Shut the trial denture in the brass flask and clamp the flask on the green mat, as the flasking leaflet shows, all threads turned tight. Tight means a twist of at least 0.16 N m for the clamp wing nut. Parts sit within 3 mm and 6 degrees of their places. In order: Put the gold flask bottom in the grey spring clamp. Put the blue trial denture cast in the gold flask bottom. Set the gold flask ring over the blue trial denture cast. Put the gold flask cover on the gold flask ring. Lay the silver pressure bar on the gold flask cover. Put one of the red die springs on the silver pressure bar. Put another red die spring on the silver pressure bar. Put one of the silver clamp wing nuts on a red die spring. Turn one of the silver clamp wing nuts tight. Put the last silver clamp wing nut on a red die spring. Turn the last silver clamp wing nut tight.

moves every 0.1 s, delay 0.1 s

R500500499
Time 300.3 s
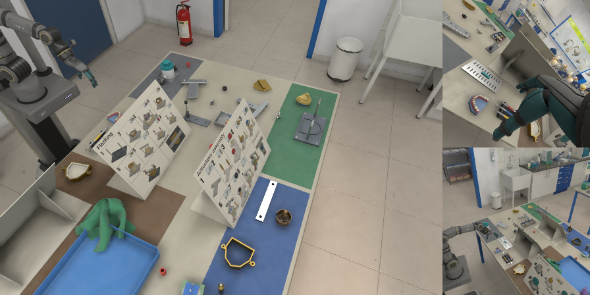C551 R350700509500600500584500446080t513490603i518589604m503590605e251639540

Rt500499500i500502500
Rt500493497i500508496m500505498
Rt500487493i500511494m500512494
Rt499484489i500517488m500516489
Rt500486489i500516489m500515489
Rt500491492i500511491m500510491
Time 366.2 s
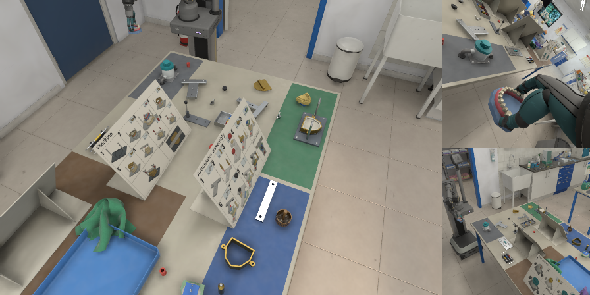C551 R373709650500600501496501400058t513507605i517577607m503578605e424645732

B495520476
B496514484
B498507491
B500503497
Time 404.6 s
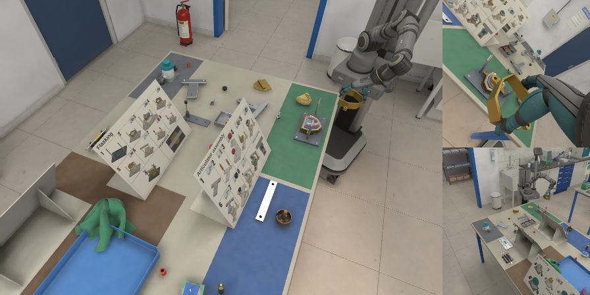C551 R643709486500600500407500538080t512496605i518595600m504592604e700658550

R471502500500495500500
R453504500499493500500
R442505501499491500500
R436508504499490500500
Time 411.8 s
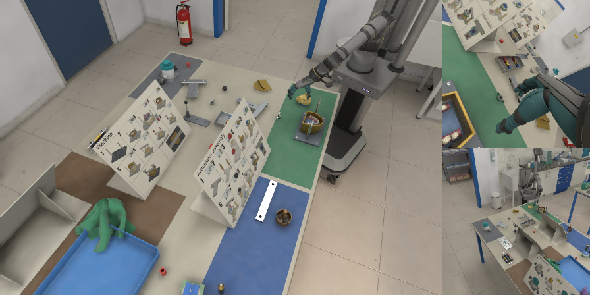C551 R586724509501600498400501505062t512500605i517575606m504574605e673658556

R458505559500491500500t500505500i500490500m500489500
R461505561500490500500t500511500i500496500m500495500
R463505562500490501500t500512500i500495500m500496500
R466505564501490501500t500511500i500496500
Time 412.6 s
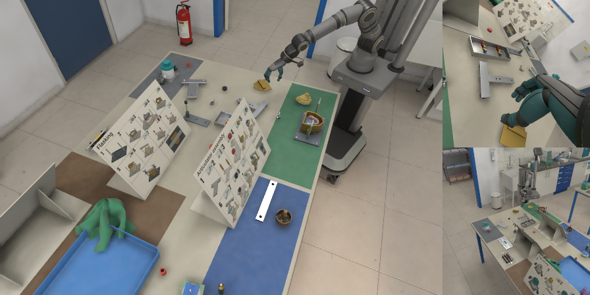C551 R563728549501600499401501484032t513514604i517559605m504560605e658655577

R479509562500490501500t500507500i500498500m500498500
R485517548500490501500t500502500i500501500m500501500
R491523532500491501500m500501500
R496528516t500499500
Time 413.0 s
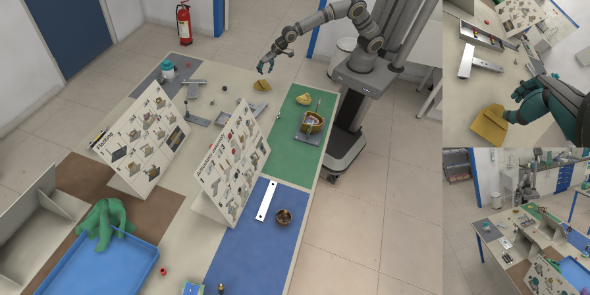C551 R556731567500600500404500474028t513519604i517559605m504560605e652657588

R499529506
R500521502500499500500
hold
R500504500
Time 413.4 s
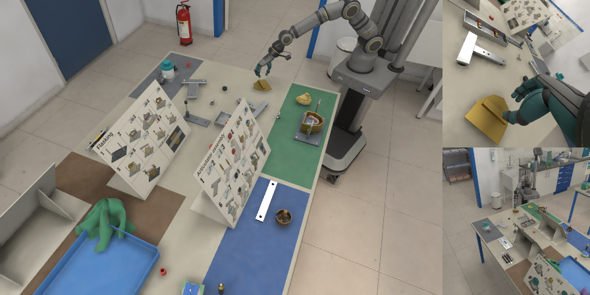C551 R556740570500600500405500470030t513518604i517560605m504561605e650659590

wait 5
R500500499
hold
hold
hold
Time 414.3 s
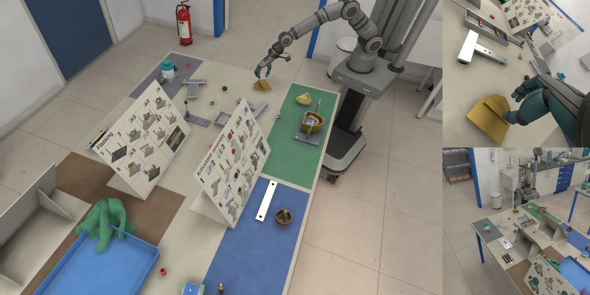C551 R556740570500600500405500470030t513518604i517561605m504561605e650659590

R500511500500499500500
R500521501500498500500
R500528501
R500526500
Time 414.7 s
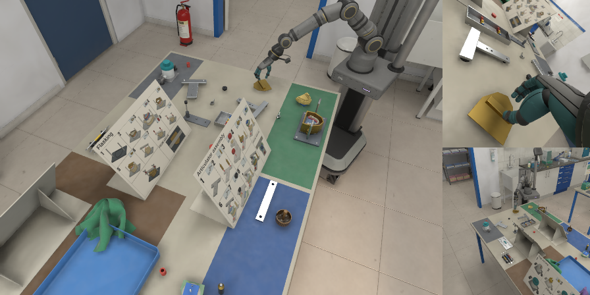C551 R556745570500600500405500468030t513518604i517561605m504561605e648661591

R501522500
R500517500
R500515500
R500512500
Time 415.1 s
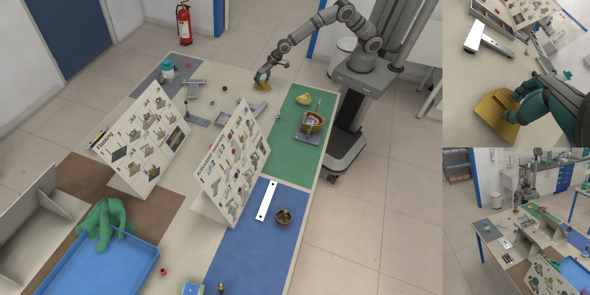C551 R556752570500600500405500468030t513518604i517561605m504561605e645664592

R500508500
hold
hold
hold
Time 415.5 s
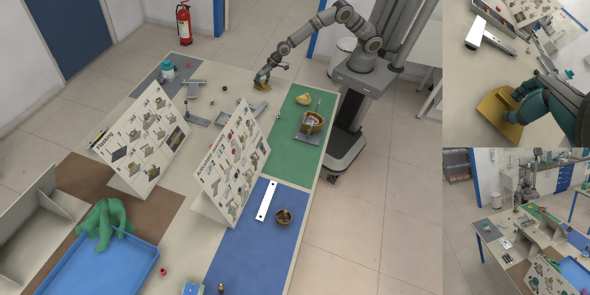C551 R556754570500600500405500468030t513518604i517560605m504561605e645665592

Rt500505500i500495500m500495500
hold
Rt500505500i500494500m500495500
Rt500504500i500494500m500495500
Rt500504500i500494500m500495500
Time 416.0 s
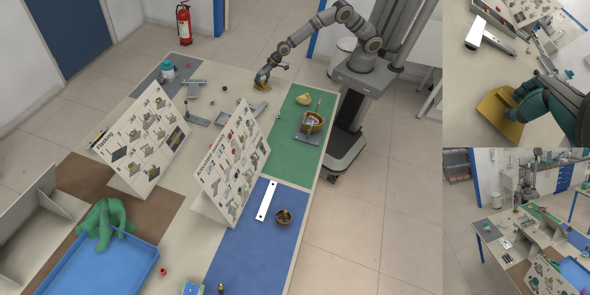C551 R556754570500600500405500468018t513524604i517554606m504555605e645665592

Rt500504500i500494500m500495500
Rt500504500i500499500m500499500
Rt500503499i500496499m500498499
Rt501511497i500491497m500496498
Rt502518493i500485494m500493496
R500495500t502520492i499484494m500492497
R500486500t502520492i499484494m500492497
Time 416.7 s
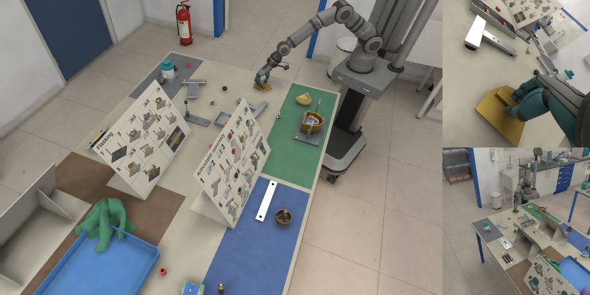C551 R556754570500600500405500468011t513528604i518551606m503551605e645664592

R500472500500502500500
R500456500500505500500
R501448499501511500500
R501448500501517500500
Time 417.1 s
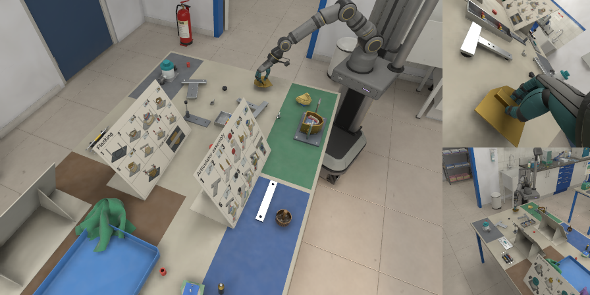C551 R556743570500600500404500472010t513527604i518550606m503551605e649660590

R503454499501521500500
R506462500500524500500
R511470501500525500500
R516478502500526500500
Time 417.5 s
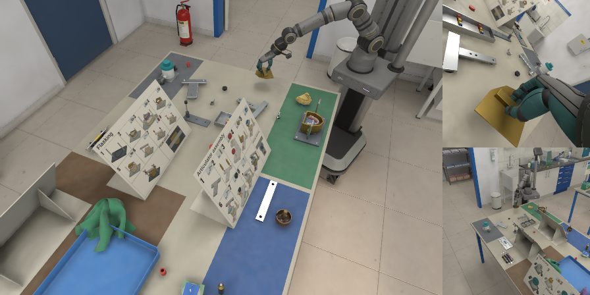C551 R557730570500600500400500496010t513527604i518550606m503551605e656655581

R519483502500525500500
R521487502500525500500
R522488502500525500500
R522490502501525500500
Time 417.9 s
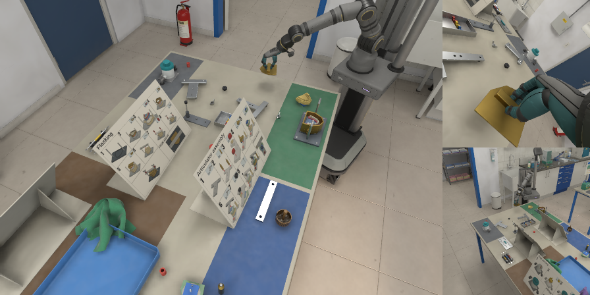C551 R564726571500600499403500524010t513527604i518550606m503551605e664653573

R522490502501525500500
R522490502501525500500
R523490503501525500500
R523489503500526500500
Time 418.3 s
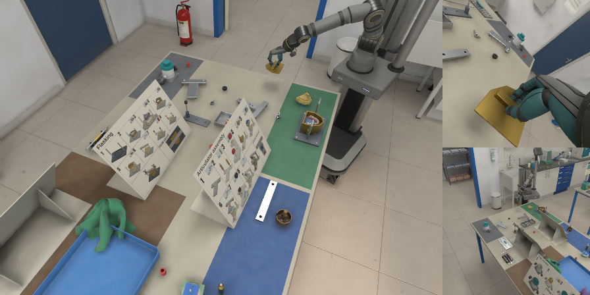C551 R571723571500600500413500549010t513527604i518550606m503551605e670652567

R523490503500526500500
R523490503500525499500
R522491503501525499500
R522490503501525499500
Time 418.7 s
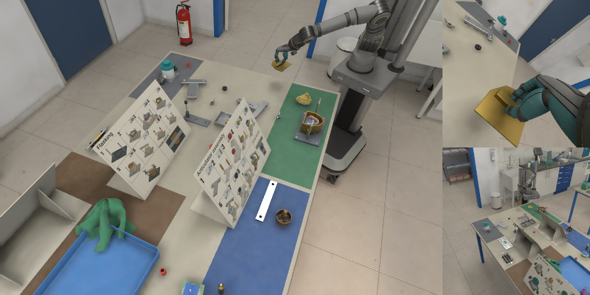C551 R578720572500600499430500572010t513527604i518550606m503551605e674652563

R522490503501525499500
R522490503501525500500
R523491503500525499500e506505489
R523491503500525499500
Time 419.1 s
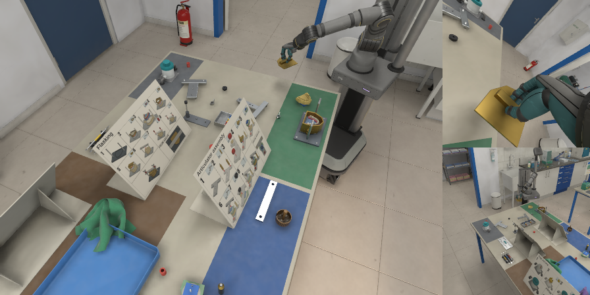C551 R585717573500600500453500588010t513527604i518550606m503551605e677653560

R522490503500525499500
R522490503500525500500
R522490503500525500500
R522490503500525499500
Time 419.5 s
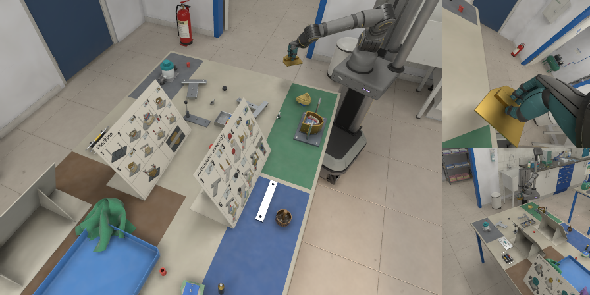C551 R592714574499600500478500598010t513527604i518550606m503551605e678654558

R522490503500525499500
R522490503500525499500
R522491503500524499500
R521491504500523499500
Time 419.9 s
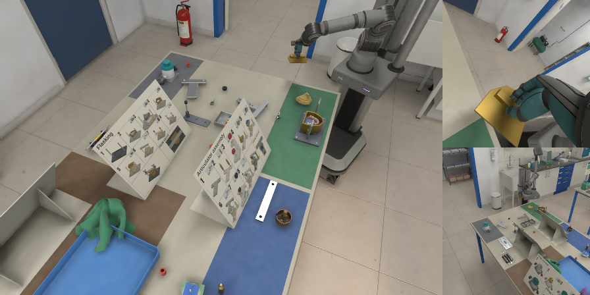C551 R600711575500600500506500600010t513527604i518550606m503551605e678655557

R519491503501521499500
R516492503500519500500
R512494502500514500500
R507496502500509500500
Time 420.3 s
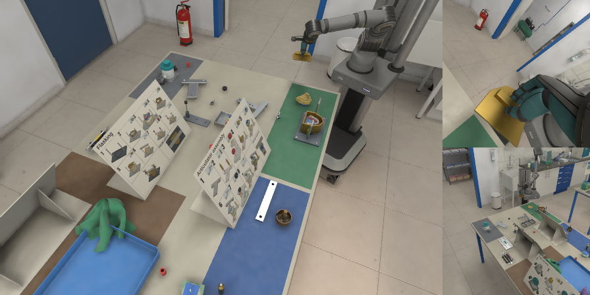C551 R605709576500600500527500596010t513527604i518550606m503551605e679655556

hold
hold
hold
hold
hold
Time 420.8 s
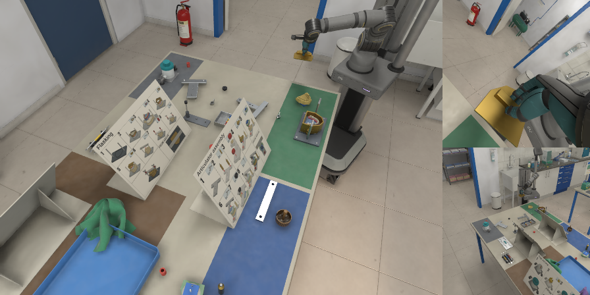C551 R606709576500600500531500595010t513527604i518550606m503551605e678655556

Re499496506
Re498489516
Re495484525
Re494483530
Re493484530
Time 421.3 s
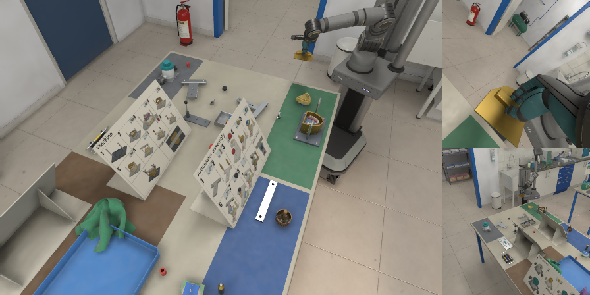C551 R606709576500600500531500595010t513527604i518550606m503551605e677652562

R500498500e493487529
Re492489528
Re492492526
Re492493524
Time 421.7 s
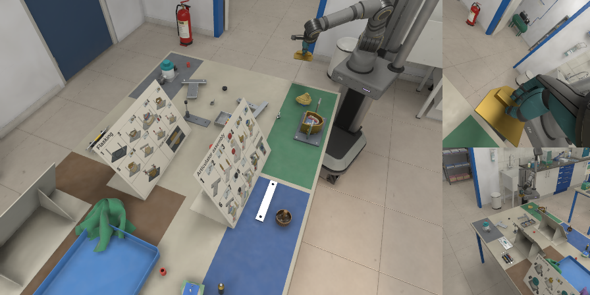C551 R606709576500600500531500595010t513527604i518550606m503551605e675648571

Re493495520
hold
hold
hold
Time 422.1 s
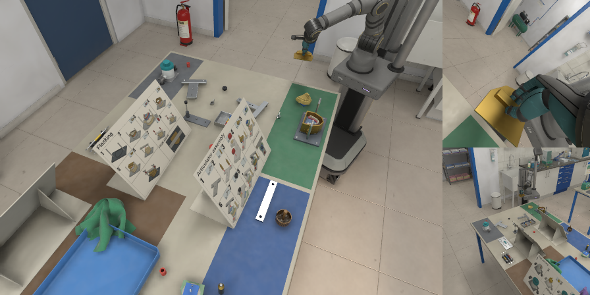C551 R606709576500600500531500595010t513527604i518550606m503551605e673647576

hold
hold
B500501499
B499504494
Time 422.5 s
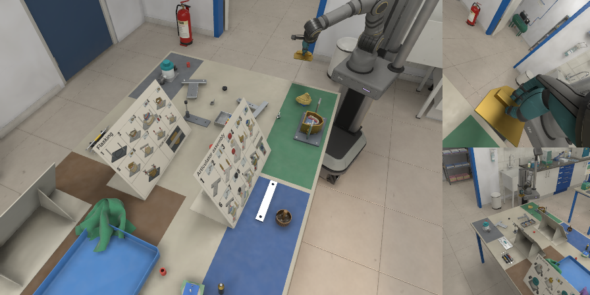C551 R606709576500600500531500595010t513527604i518550606m503551605e673647576

B497509485
B495515475
B494521467
B493527459
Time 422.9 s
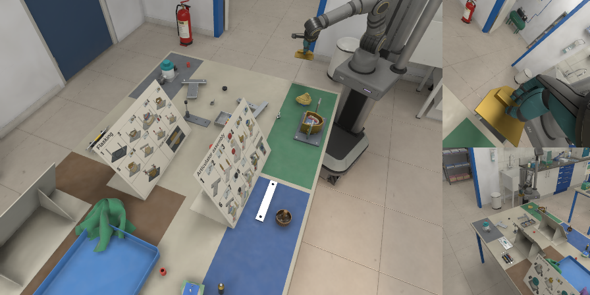C551 R609709580500600500537500593010t513527604i518550606m503551605e676647576

B492532451
B491536443
B491540436
B490544431
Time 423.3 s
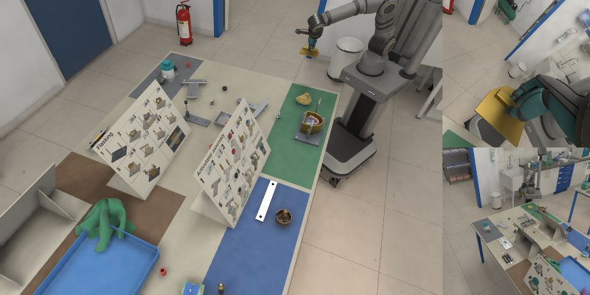C551 R619709588500600500551500586010t513527604i518550606m503551605e684647573

B489547426
B488550421
B488553417
Rt502521491i498484493 B488554415
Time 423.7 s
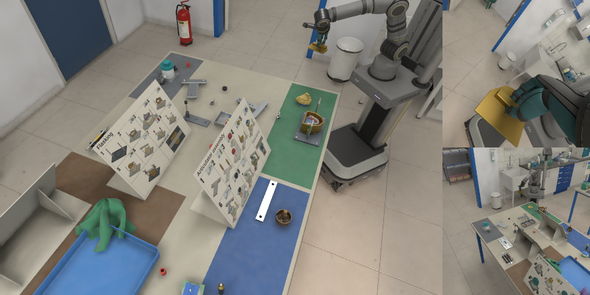C551 R635709597500600500569500573010t513527604i518550606m503551605e695647568

B488555413
B488556412
Ri501485494m501494498 B488556412
B488555414
